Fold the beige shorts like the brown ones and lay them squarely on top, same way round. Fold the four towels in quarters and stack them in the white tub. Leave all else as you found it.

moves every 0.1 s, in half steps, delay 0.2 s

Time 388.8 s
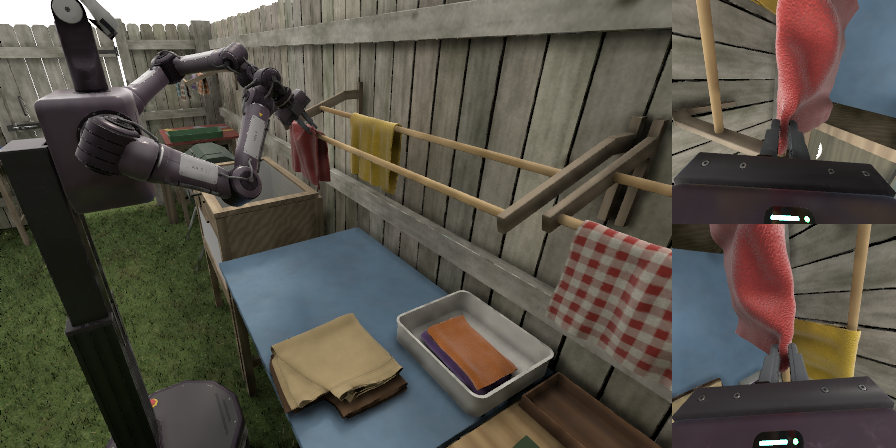C526 R483564553558575532566433536012e436583471 L460564594559575532435567464012e350515596

hold
hold
hold
hold
hold
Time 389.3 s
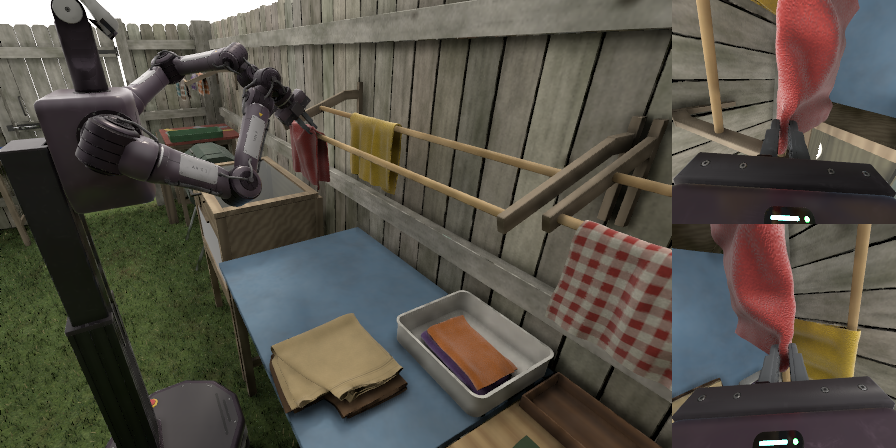C526 R483564553558575532566433536012e436583471 L460564594559575532435567464012e350515596

hold
hold
R498498496500500500495 L498496496500500500495
R498496496
R496496495 L496494495
R494492494501500498500 L494492494501500498500e502492497
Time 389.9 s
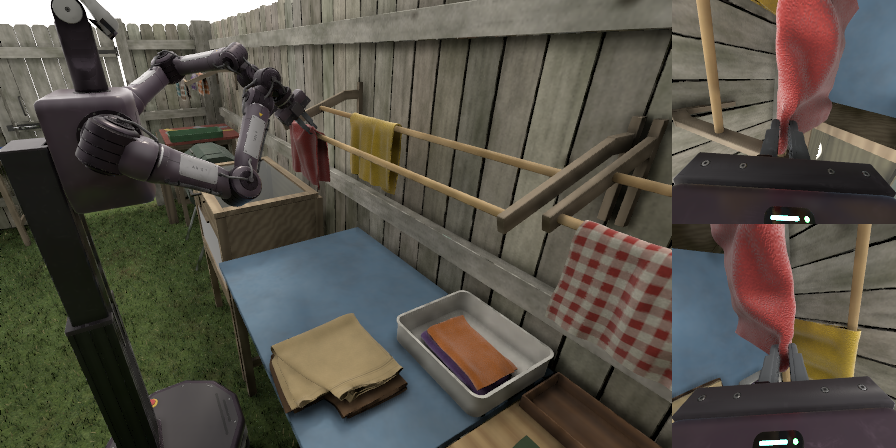C526 R483564553558575532566433536012e436583472 L460564594559575532435567464012e350515596

R495484492504500493500 L493484491504500493500
R493472491507500488500 L492472490506500490497
R487460490507502488500 L487460490507500488500
R484448488507502488496 L486448489508500486500
R484444488508500486500 L484444488508500486500
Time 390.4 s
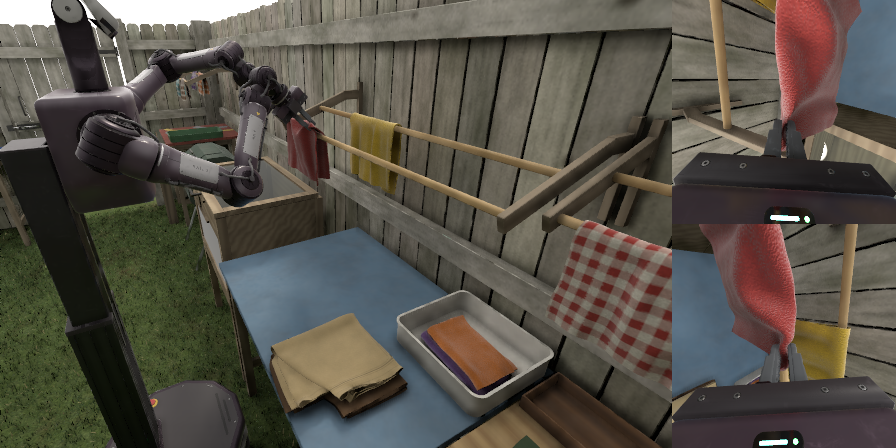C526 R481558552563569535561428533010e439581469 L459558593563569535439572467006e346514597

R485442486508500486500 L484442488508500486500
R483442485508500486500e516474496 L485440486508500486500
R483440485508500486500e515472498 L483440485508500486500
R485438482507500488500e515472498 L483438481508500486500
R482440480507500488500 L482438480508500486500
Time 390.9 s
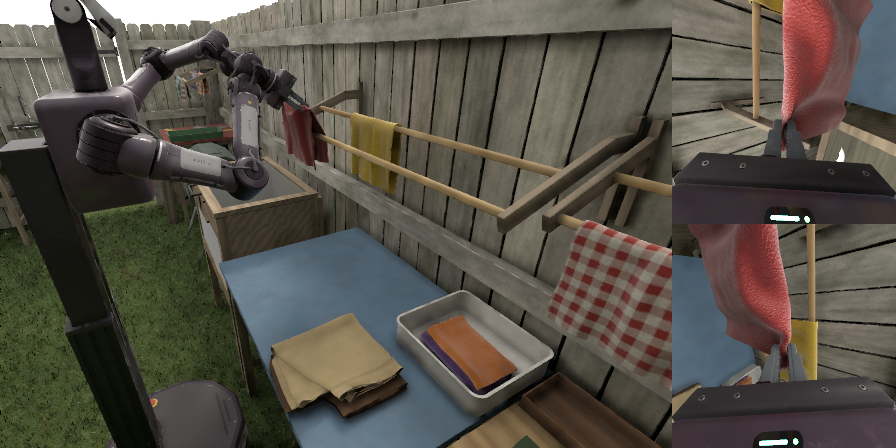C526 R477543550572557539551418527010e444575467 L454543591572558539449582472006e340512597

R481446477506500485500 L480448479508500486500e485486494
R480456474506500485500 L482456475507500488500
R480470472506500490500 L482468471506500490500
R482480468504500493500 L482478468504500493500e492484490
R482484464503500495500 L481484465503500495500e489474484
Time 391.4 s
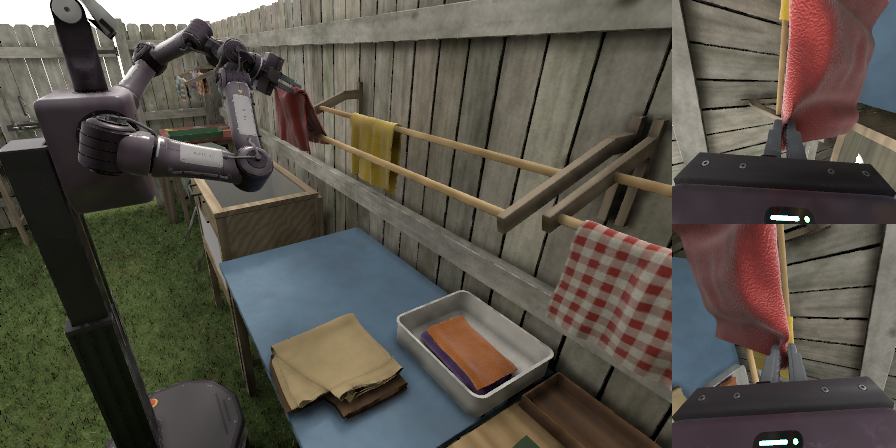C526 R472530544578546542541411522010e448569464 L449530585578546542459589478006e335508596

R481486458503500495500 L481486458503500495500e491468480
R481490454503500495500 L479488453503500495500e494468478
R481494454502500497500 L481492454503500495500e500474481
R488496470 L488496470
hold
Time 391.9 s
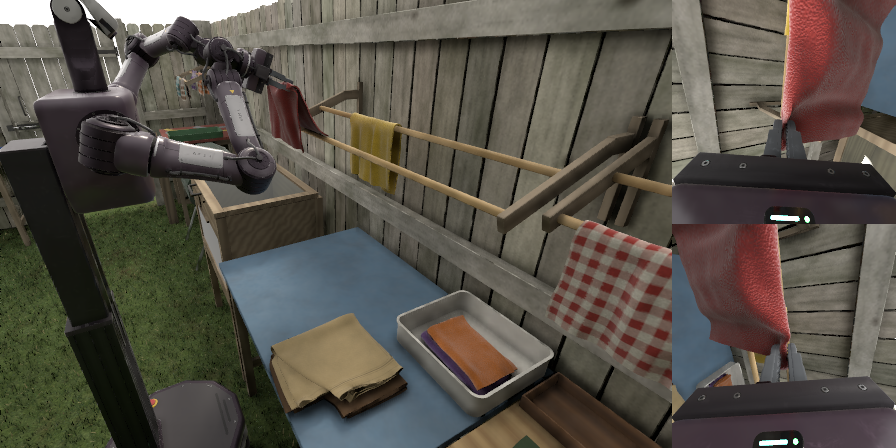C526 R467527534580541544536409519010e451568456 L445527575580541544464591480006e332500591

hold
hold
L498498499501500498500
R496496495501500498500
hold
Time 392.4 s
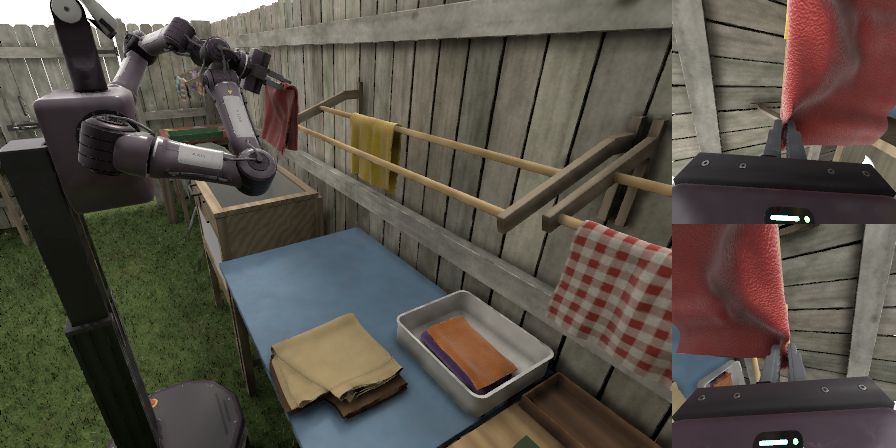C526 R467527533580541544537409520010e451568456 L445527575580541544464591480006e333500590

hold
R498500496 L499500495
R499508497e499512502 L499508497e504510500
R499522497e499524502 L498520499e504522500
R499534497e499538502 L499532497e504536500
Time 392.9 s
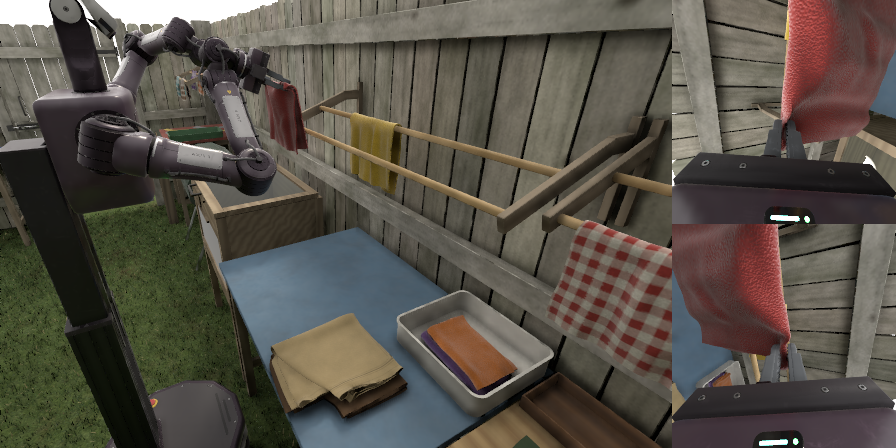C526 R466528533580541544536409519010e451569455 L444527574580541544464591481006e333501590

R499544497e498546499 L498544496e504544500
R498554496e499552495 L498552496e505548503
R498548496e499550497 L498546496e505544503
R498538496e499544502 L498540496e504540500
R498536496e498542503 L498536496e504540500
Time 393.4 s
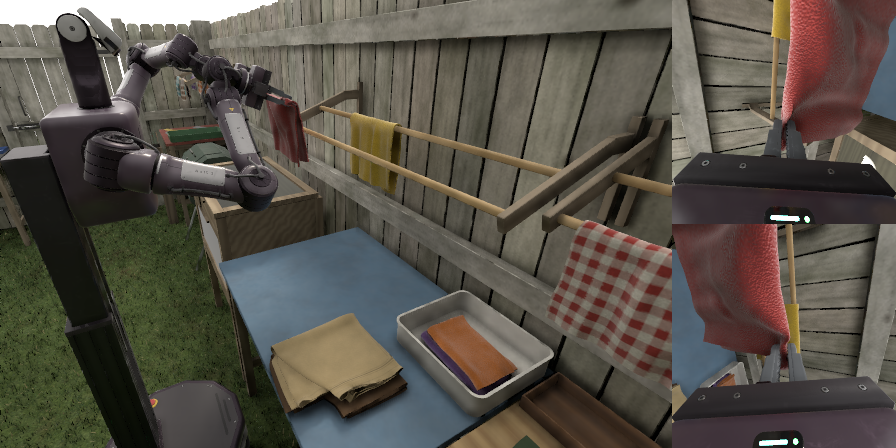C526 R467540533580541544536409519010e451580454 L444540574580541544464591480006e333512591

R498536496e499542502 L498536496e504540500
R498536496e499542502 L499536497e504540500
R499534497e498542503 L499534497e504540500
R499534497e498540503 L498534496e504540500
R498538496e499542502 L498536496e504540500
